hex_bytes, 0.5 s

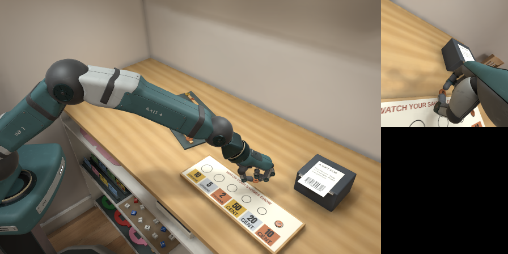R 153 653 589, -1 100 0, 100 1 2, 5, tips 18 32 107, 18 60 108, 6 45 63. Camera 694, -3 60 80, 100 6 0

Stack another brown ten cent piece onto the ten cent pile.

30B99D86A7F280B9BDFFF800800800800800800800800800
